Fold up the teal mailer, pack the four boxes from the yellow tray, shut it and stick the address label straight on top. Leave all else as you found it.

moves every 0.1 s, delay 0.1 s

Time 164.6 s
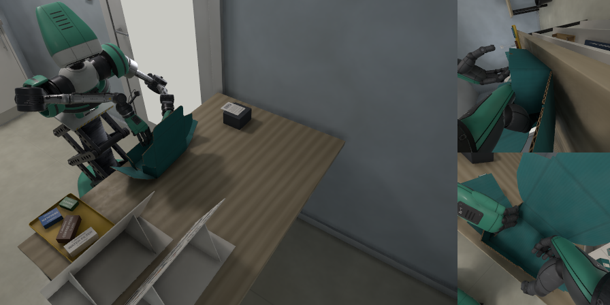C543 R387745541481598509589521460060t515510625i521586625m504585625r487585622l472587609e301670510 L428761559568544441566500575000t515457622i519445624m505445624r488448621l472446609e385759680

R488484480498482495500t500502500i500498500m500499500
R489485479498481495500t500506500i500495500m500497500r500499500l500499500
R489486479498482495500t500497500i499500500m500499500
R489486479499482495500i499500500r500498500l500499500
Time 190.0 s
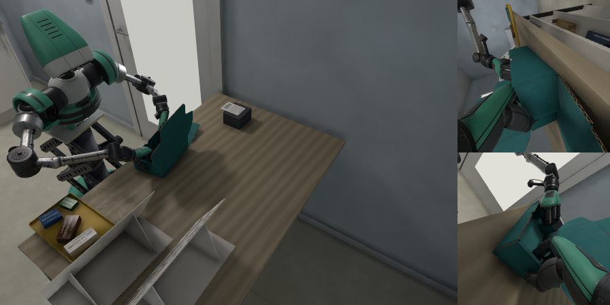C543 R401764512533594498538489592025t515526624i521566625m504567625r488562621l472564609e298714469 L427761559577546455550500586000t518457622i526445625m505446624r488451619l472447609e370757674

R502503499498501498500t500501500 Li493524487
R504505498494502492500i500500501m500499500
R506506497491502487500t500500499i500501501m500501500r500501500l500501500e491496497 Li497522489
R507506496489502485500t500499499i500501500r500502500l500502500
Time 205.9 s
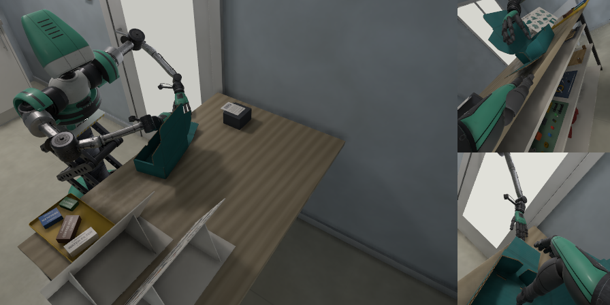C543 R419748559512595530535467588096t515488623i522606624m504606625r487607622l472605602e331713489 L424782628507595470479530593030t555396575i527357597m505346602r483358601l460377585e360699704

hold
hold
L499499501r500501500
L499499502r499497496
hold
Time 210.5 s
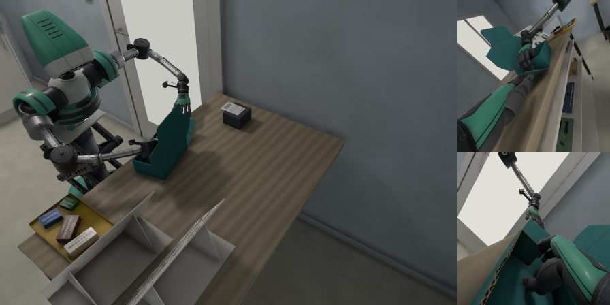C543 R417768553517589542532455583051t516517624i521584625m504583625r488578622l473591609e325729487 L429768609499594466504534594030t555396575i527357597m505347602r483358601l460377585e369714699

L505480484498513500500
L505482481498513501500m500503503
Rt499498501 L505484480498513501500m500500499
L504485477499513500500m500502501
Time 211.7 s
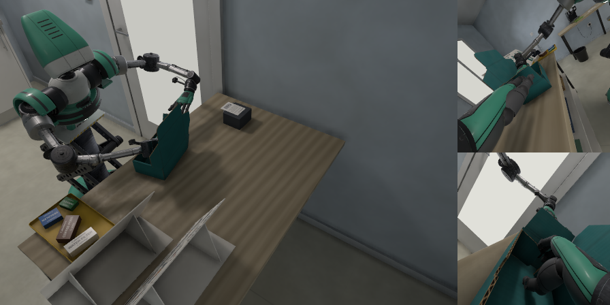C543 R417768553516589542532455583051t516517624i521583625m504583625r488578622l473591609e325729487 L430758597488593465529537588031t555396575i527357597m505345600r483358601l460377585e382726685

Lm499500500r500497496
hold
hold
Lt503502501i500501502m500501502r500499498
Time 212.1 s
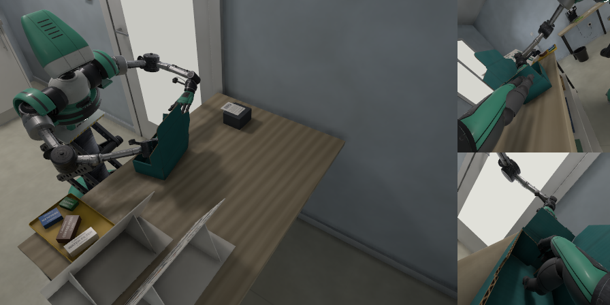C543 R417768553516589542532455583051t516517624i521583625m504583625r488578622l473591609e325729487 L430758596488593464529538588030t555396575i527357597m504345600r483358602l460377585e382726685

Lt519519511i498509510m500507508r500499498
Lt522547529i496518517m500517514r501504504l502502504
Lt500575543i495527521m500534520r503519513l505507509
Lt456589539i496526517m500536516r504526516l509514514
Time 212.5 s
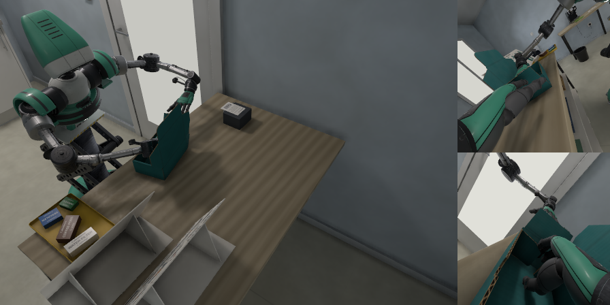C543 R417768553516589542532455583051t516517624i521583625m504583625r488578622l473591609e325729487 L430758596488593464529537588064t572455612i522379617m504373619r485372613l464382591e382726685

Lt445570521i498519510m500524509r503523512l509515513
Lt459541504i499511505m500515504l506510508
Lt483519497i500504502m500507501r501508502l503505504
Lt491507498
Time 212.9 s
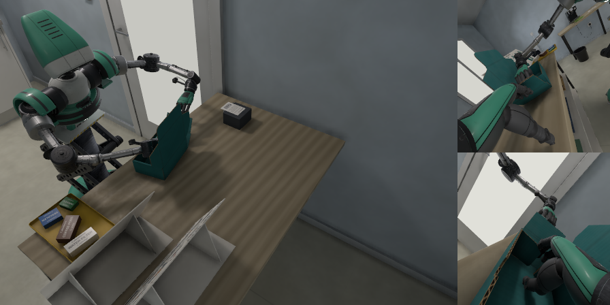C543 R417768553516589542532455583051t516517624i521583625m504583625r488578622l473591609e325729487 L430758596488593464529537588096t522510624i521394624m504393625r487390621l471395601e382726685

Lt493503499r500503500
R500505501t499497500m500501500r500501500 L501500500t495498500i500501500m500501500r500503500l501502501
R500505502t499493501i500502500m500503500r500505500 L502498498500501500500t498490503i500505502m500503501l500502501
R500504503500501500500t499491501r500508500l500499500 L503497497t499478504i500511503m500508501r500505500l500503502
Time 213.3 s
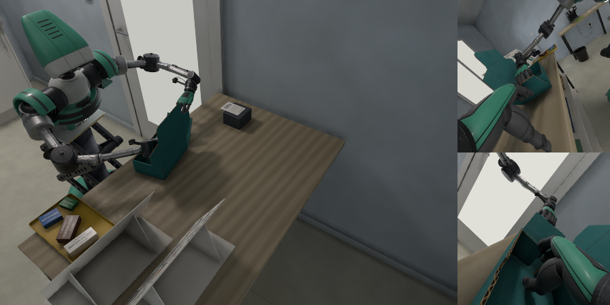C543 R417768553516589542533455583053t515516624i521584625m504584625r488579622l473591609e325729487 L431758596488593464529537588096t515509624i521399626m504395626r488395622l472397603e382726685

R500504503t500485501i500508500m500508500r500513500l500503499 L504497496499502500500t500471504i500514503m500510501r500503500
R500501503500501501500t500490500i500502500m500502500r500505500l499499500 L504498497m500508500r500505500l500503502
R500496502t500484499i500506500m500506500r500507500l499505498 L504498497t501477499i500512500m500507499r500503500
R500485501499500501500t500486499i500501500m500501500r500501500l499501500 L503497497500501500500t501490498i500506499m500504499r500505500l500504502
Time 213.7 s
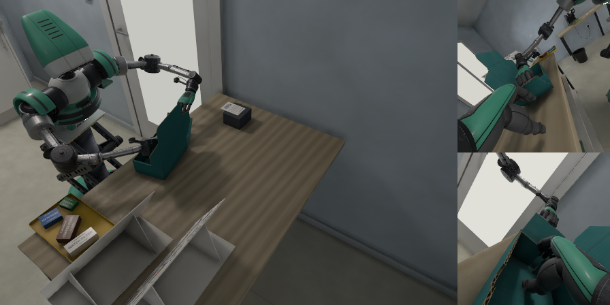C543 R417767555516590541534456583066t515509625i521589626m504589625r488590622l473591608e326728487 L432757595487592464531538587054t515479628i521414629m504406626r488400622l472400605e383727683

R500472501496500501500t501486499i500503500m500503500r500503500l499504499e504477497 L502496496499502500500t501488497i500507499m500505500
R500462501494500502500t500499500i500499500m500498500r500499500l500499501e506468497 L502496497t499513498i500502498m500512500r500518500l501516504
R499459500492500503500t500505500 L502497498499501500500t499520499i500496498m500506500r500511500l501509503
R497463495491500503500i500496500m500496500r500496500l501496501 L502498498t499518499i500496498m500503499r500508500l500507502
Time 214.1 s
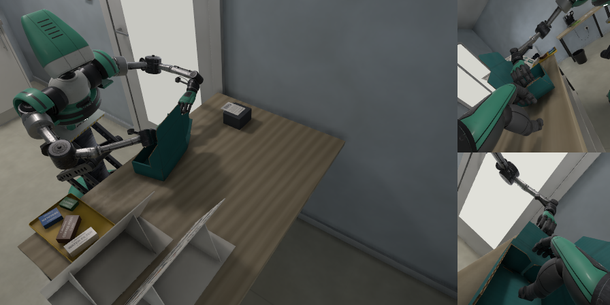C543 R417752554513594532535465587074t515501624i521590626m504590626r488591622l472592608e327717486 L433755594486592463533539586054t515486625i521417626m504417626r488415622l473412609e385727681

R495469488491501502500t500506500m500497500l500497501 L503497497500502500500t500514499i500491499m500493500r500495500l500499500
R492478481492501500500t500506501i500496500m500495500r500496500l500496501 L503497496500502500500t500505500i500497500m500497500r500498500l500499500
R489486475492500499500t500502501i500501500m500499500r500496500 L502496496t500504500i500497500m500496500r500497500
R488491472492500499500t500510500i500496500m500498500r500494500l500495500e485486488 L502497497499501501500t500499500i500502500m500501500r500502500
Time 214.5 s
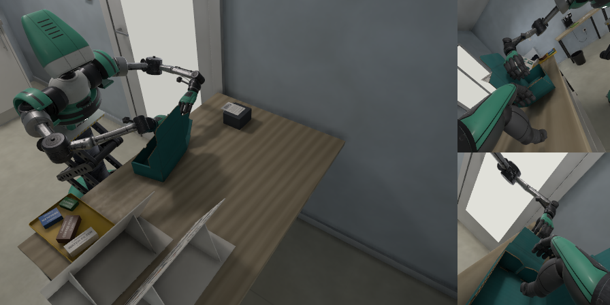C543 R413744545513597521536476590065t515507625i521587626m504586626r488585622l473587609e325709483 L434754592486592463534540585067t515494625i521413626m504412625r488412622l472411609e386728678

R488492470492500499500t500501500i500498500m500498500r500499500l500499500e484486488 L503497498
R488493470492500498500t500502500i500496500m500495500r500495500l500496500 L503497497499502500500t500496500i500504500m500504500r500504500l500503500
R488494470492500498500t500503500i500496500m500495500l500496500 L503497497t500492500i500504500m500502500
R487495469492500498500t500503500i500496500m500495500r500495500 L502496496500501500500t501483499i500509500m500505500r500505500l500504500
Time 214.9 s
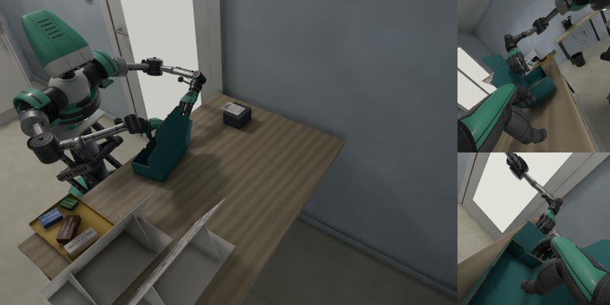C543 R409741534515598511536484592057t515510625i521583626m504582626r488581622l473582609e318704478 L435753591484591462536541584059t515490625i521416625m504416625r488415622l473414609e388728676

R487496468492500497500t500503500i500495500m500495500r500496500l500496500 L502497497500501500500t502471495i500515499m500509499
R488498468492500496500t500504500i500495500m500495500r500495500l500496500e480494489 L502497497t502474494i500516498m500511498r500505500l500504500
R489500467492500496500i500495500m500495500r500495499l500496500e480494490 L503497497499502500500t499509501i500498500m500502500
R489502466492500495500t500509500i500494500m500495500r500494499l500496500 L502497498
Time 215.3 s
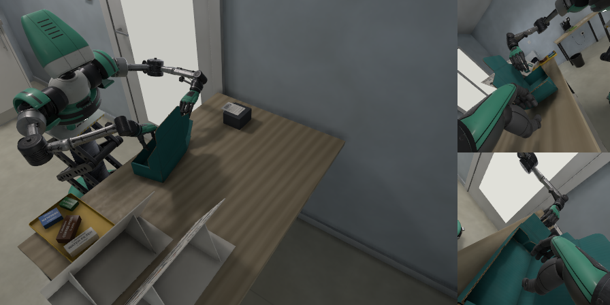C543 R404741521520598500535493593046t515515625i521577626m504575626r488575622l473577609e309702473 L436752590483591462537541583023t517466621i521431624m504425624r488421622l473419609e389728673

R489503466492500494500t500504500i500494500m500495500r500496500l500496500
R491512469493499495500t500505500i500494500m500495500r500496500l500496500
R496525475494499496500t500505500i500495500m500496500r500497500l500496500
R500527484t500508498i500496499m500498499 Lt500501500
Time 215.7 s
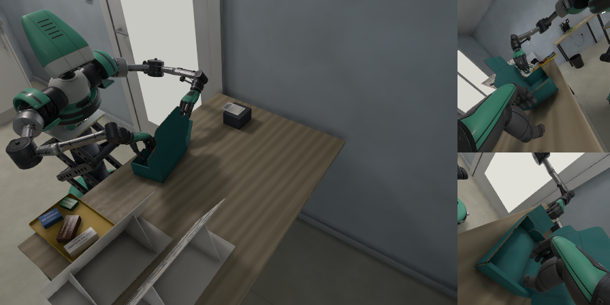C543 R401748507528595490534500594031t515523625i521569626m504569626r488569621l473572609e301704470 L436751590483591462538542583047t515484624i521422625m504422625r488421622l472419609e389728673

R501515492498500499500t501518496i500491498m500495499
R500503498t500501500i501500500m500499500
Ri500502500m500501500
Ri500504501
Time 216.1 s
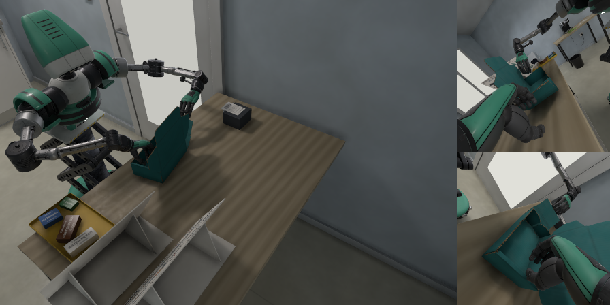C543 R401750506528595489534501594025t515527624i521567625m504568625r488569621l473571609e301706470 L437751590483591462538542583047t515484624i521422625m504422625r488421622l472419609e389728673

R500500500m500501500
hold
hold
L499499500
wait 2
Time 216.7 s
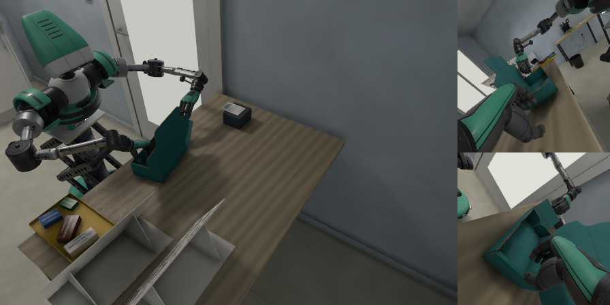C543 R401750506528595489534501594027t515526624i521568625m504568625r488569621l473571609e301706470 L436751590483591462538542583047t515484624i521422625m504422625r488421622l472419609e389728673

hold
R497505491500501500500
R495511484t500502500i500498500m500498500r500498500l499498500e491502497
R496521486t500505499i500497499m500499500e493505498
R498526494t500503500i500498500m500499500e497507499
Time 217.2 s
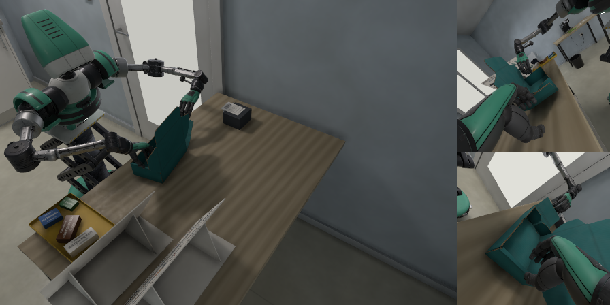C543 R400754501528595488535501594024t515527624i521566625m504567625r488567621l472570609e298707469 L436751590483591462538542583047t515484624i521422625m504422625r488421622l472419609e389728673

R499524499t500504499i500498500r500497500l500497500
R500517500t501512497i500494499m500497499r500495500l500495500
R500509500t500503500i500496500m500496500r500496500
R500505500i500496500m500496500r500495500l500495500
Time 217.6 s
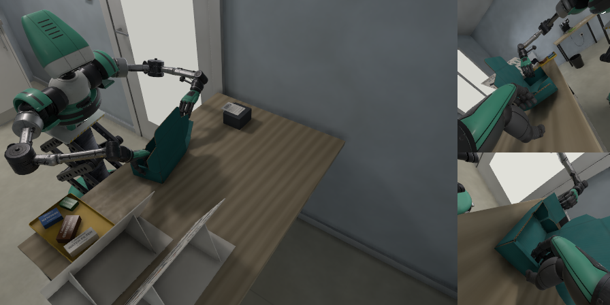C543 R400761501528595489535501594014t516535623i521562625m504565625r488564621l472566609e298710469 L437751590483591462538542583047t515484624i521422625m504422625r488421622l472419609e389728673

R499504500t499493502i500498501m500497501
R500504501i500496501m500496501r500495500l500495500
R500504500i500497500m500495500
R500504500i500494500m500494500r500495500l500495500 L500500498
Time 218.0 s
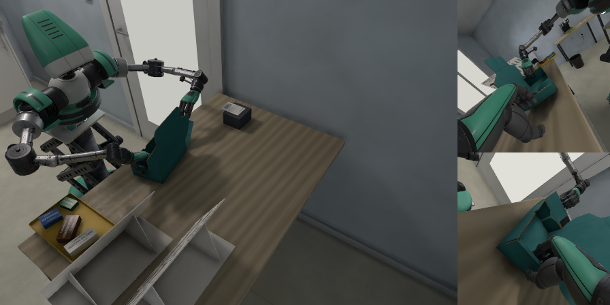C543 R400764501528595488535501594015t515529625i521558626m504560626r488558621l472560609e299710469 L436751590483591462538542583047t515484624i521422625m504422625r488421622l472419609e389728673

R500504500i500493500m500494500r500495500l500494500 L499500491
R500503500i500494500m500495500r500495500l500494500 L498499484501501500500e505498491
R500502500i500495499m500494500r500496500 L496496480
Rt501514497i499494498m500498499r500495500l500495500 L494493480502501499500
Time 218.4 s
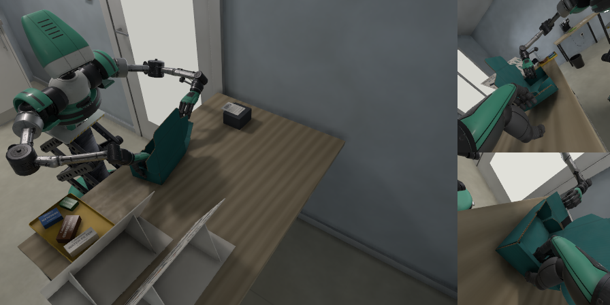C543 R399765501528595488535501594012t514525625i521551626m504553626r488552622l472553610e299711469 L436750585483591462538541583046t515484624i521422625m504424624r488422622l472419609e391728670

R500501501t503527492i499489495m500497497r500496500 L492492480503500499500m500497501
R500500501501500500500t505538485i498485492m500495496 L492492480503500499500m499496501
Rt505538483i499485491m500495496 L492494480503500499500m499495502
Rt504537484i497482491m500495498r501495497l500499500 L492495480503501499500
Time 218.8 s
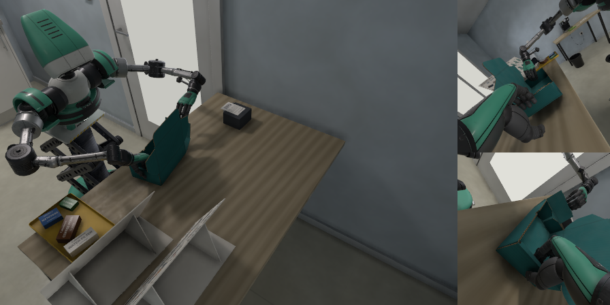C543 R399765500528595489536501593004t515530624i523549625m504550623r488549622l472550610e298711469 L433746578484592464539539583047t515484624i521422625m504423625r488421622l472419609e392727667

Rr501494497 L492496480503500499500m500497501
Rt504535485i498480490m501494497 L492496480503500499500m500499500
Ri498479489 L492496480503500499500
L492497480502500499500m501500500
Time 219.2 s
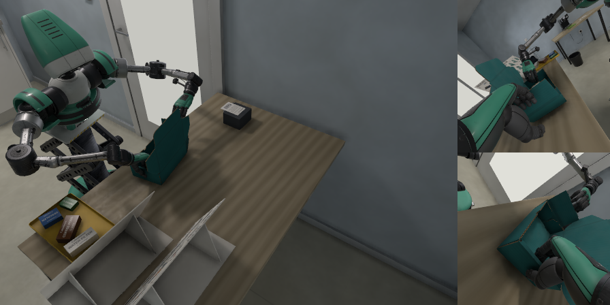C543 R399765501528595489535500594003t515531624i521550625m504550623r487549622l472549610e298711469 L430745569485594468540535585049t515484624i521422625m504420626r488421622l472419609e394727663

L491499480502500499500m500501500e504496491
L491500480502500499500
L492501481
L492504481499500500500i500499500m500500499
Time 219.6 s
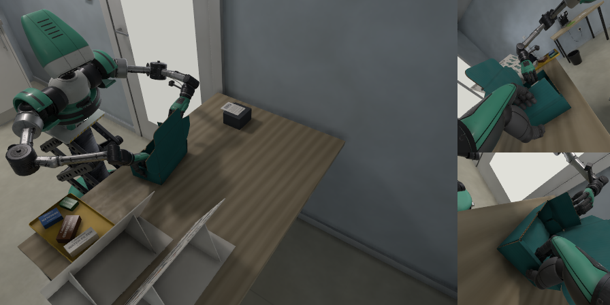C543 R399765501528595489535500594003t514531624i521550625m504550623r487549622l472549610e298711469 L426745561486595471540532586048t515484624i521422625m504421626r488421622l472419609e396726659

L493506483496500501500
L493509484494500502500
L494512486494500501500m501499500
L494515487494499500500t500499500i500499500r500501500l500501500
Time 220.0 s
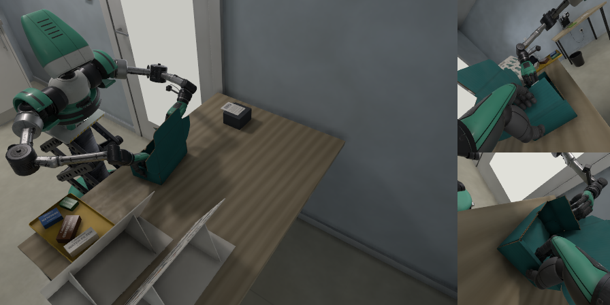C543 R399765501528595489535500594003t514531624i521550625m504550623r487549622l472549610e298711469 L423748555484592465539539583047t515484624i521423625m504421625r488421622l472419609e395730656

L494518488494497497500t500495499i500501500m500501500
L493520490495496493500t501490499i500504500m500502500r500502500l500503500
L495519494500496489500t501483497i500507499m500505499l500502500
L496518497506496486500t501482496i500509499m500506499r500504500l500504500
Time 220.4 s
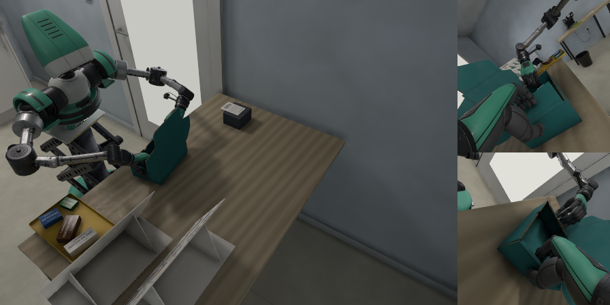C543 R399765501528595489535500594003t514531624i521550625m504550623r487549622l472549610e298711469 L421755550494591459539540583034t516475623i521427625m504424625r488423622l472421609e393734659

L497515499509496486500t501480494i500512498m500508499r500506500l500507500e502490507
L497514499509497487500t501491498i500508499m500504500r500506500
L498514500508498488500t502495500i500507499m500502500r500505500l500505500
L498515500507499490500
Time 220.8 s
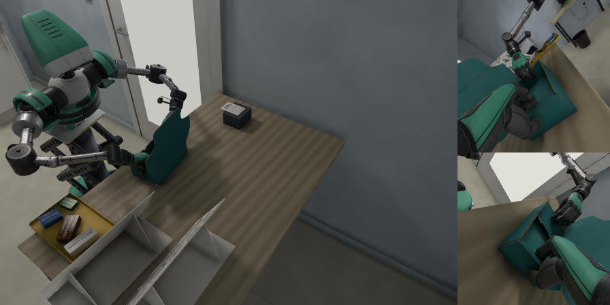C543 R399765501528595489535501594003t515531624i521550625m504550623r487549622l472549610e298711469 L421758551511594468541525588022t514467621i521431624m504430624r488429622l472428609e394730661

L499512501507499491500t502493499i500507499m500503500r500504500l500504500
L499510503506500492500t502490498m500504500r500504500
Rt503534485r501494497 L500507503504500495500t502489497i500507499m500504500l500503500
Lt502489497i499508499m500503500r500503500l500503500
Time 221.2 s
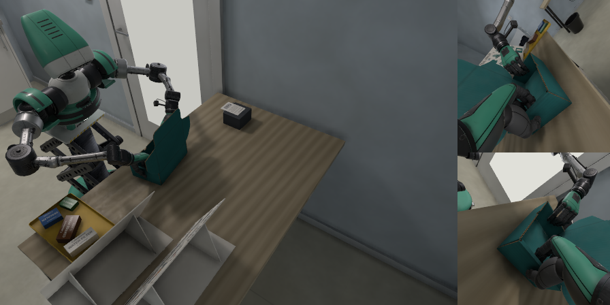C543 R399765501528595489535500594003t515531624i521550625m504550623r487549622l472549610e298711469 L421761551524594475542513590016t515465622i521435624m504433624r488434622l472432609e394729662

Lt503489496i499509498m500503499r500503500
Lt503492498i500508498l500502500
L501505500501500499500t502496499i500505499m500501500
L504507499500499493500t501499500i500501500r500500499l500499500
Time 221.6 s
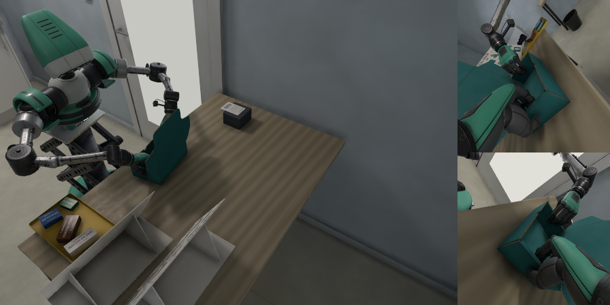C543 R399765501528595489535500594004t514531624i521550625m504550623r487548622l472549610e298711469 L421761551524594476542512590015t515465622i521435624m504435624r488436622l472435609e394729662

L507509497498499486500t499500500i500499500m500499500r500499500
L509510495497499483500t499500500i500499500m500498500r500497500l500498500
L509509494497499482500t500498499i500501500m500499500r500499500l500499500
L508508494497499482500t500499499i500501500m500499500r500499500l500499500
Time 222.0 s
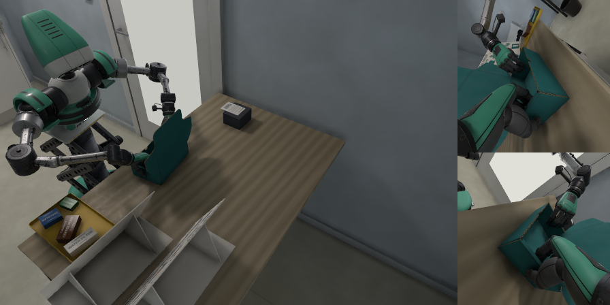C543 R399765501528595489535500594003t515531624i521550625m504550623r487548621l472549610e298711469 L425764549544586473543507590020t514468623i521432625m504433624r488435622l472433609e393730663

R500500500 L508507495497499482500i500501500m500499500r500499500l500499500
L508507495497500483500
Rt501534485i498477488 L507507496498500485500t501505502i500499500m500501501r500498500l501498500
L505505498499500490500t502497501i500503500m500500501r500502500l501501500
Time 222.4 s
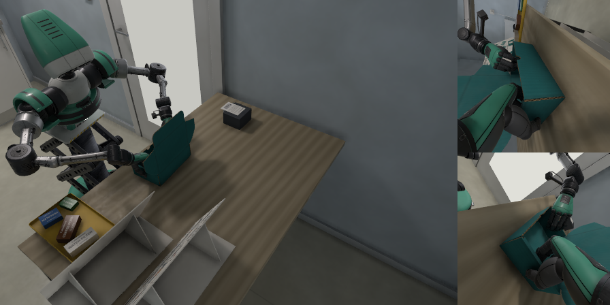C543 R399765501528595489535500593003t515532624i521551625m504549623r487547621l472549610e298711469 L428766547562572469543501590024t514470623i521431625m504432624r488433622l472432609e392732664

L504503500t502486497i500509498m500503499e500499502
L503502502t503473490i500515496m500506498l500502500
L503502502t503470487i500518494m500507497
L503502502t503471487i499520494m500509497l500501500
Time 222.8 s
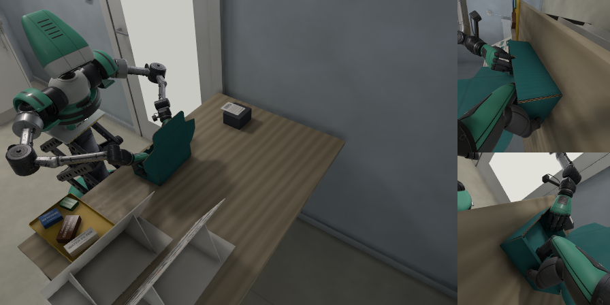C543 R399765501528595489535500593003t515532624i521551626m504549623r487547621l472549610e298711469 L429766547565569469544500590019t515467623i521432625m504434624r488436622l473434609e392732665

L503502502i499520494r500502500l500502500
Rt500533486
L503502503
L504502503r500505498
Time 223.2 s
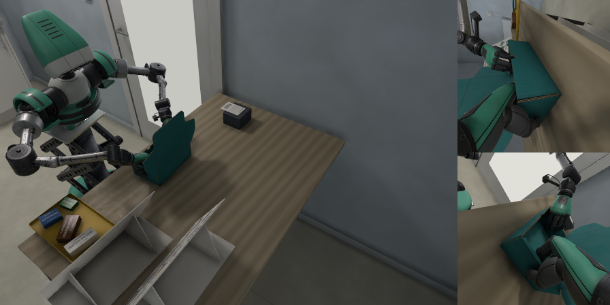C543 R399765501528595489535500594003t515532624i521551626m504550623r487547621l472549610e299711469 L429766547565569468544500590018t515466623i520432625m504434624r488436622l473435609e392732665

L504503503
L504503503
L504503504
hold
Rt499532486i498475487m500494497
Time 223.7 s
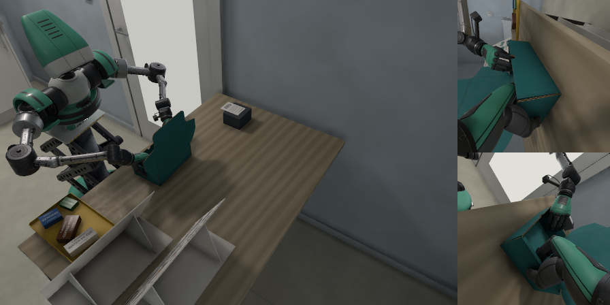C543 R399765501528595489535500594003t515532624i521551626m504550623r487547621l472549610e299711469 L430766548565569468544500590017t515465622i520432625m504434624r487437621l473435609e392732666

hold
hold
hold
Lt502475489
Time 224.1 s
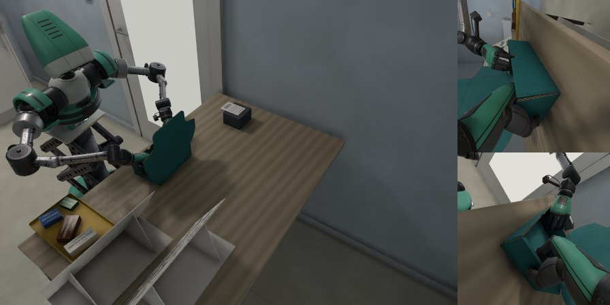C543 R399765501528595489535500594003t515532624i521551626m503550623r487547621l472549610e299711469 L430766548565569468544500590014t515464622i520434625m504435624r487437621l473435609e392732666

hold
hold
Lt502474488i500519494m501509498l500502500
hold
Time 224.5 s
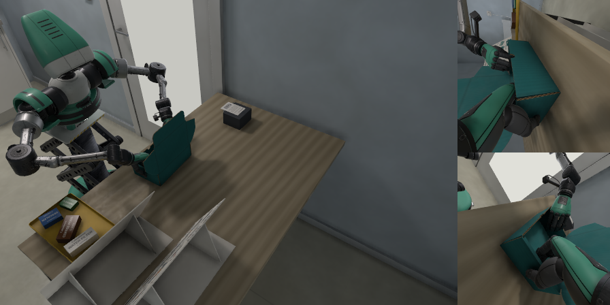C543 R399765501528595489535500594003t515532624i521551626m503550623r487547621l472549610e299711469 L430766548565569468544500590013t515463622i520435625m504436624r487437621l473435609e392732666

Rt498532486i498474486m502493496
hold
hold
L503504503t501474488r501504499l500502500
